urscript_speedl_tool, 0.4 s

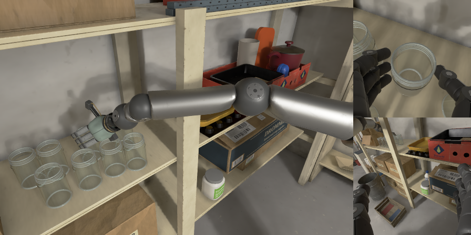R 847 366 819, -98 17 7, 9 13 99, 126, tips 0 -75 145, 23 74 147, 0 74 147, -23 74 147. L -314 461 655, -72 55 43, 50 -2 87, 64, tips 0 42 145, 23 -40 147, 0 -39 147, -23 -39 147. Camera 1568, 0 52 86, 100 1 0

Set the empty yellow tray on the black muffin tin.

speedl(in_tool([0.000, 0.000, 0.000, 0.00, 0.00, 0.00]), a=5) # right
rq_move(0) # right
set_thumb([0.000, 0.000, 0.000]) # right
set_index([0.000, 0.000, 0.000]) # right
set_middle([0.000, 0.000, 0.000]) # right
set_ring([0.000, 0.000, 0.000]) # right
speedl(in_tool([0.000, 0.000, 0.000, 0.00, 0.00, 0.00]), a=5) # left
rq_move(149) # left
set_thumb([0.000, -0.014, -0.005]) # left
set_index([0.000, 0.024, -0.002]) # left
set_middle([0.000, 0.012, -0.003]) # left
set_ring([0.000, 0.024, -0.002]) # left
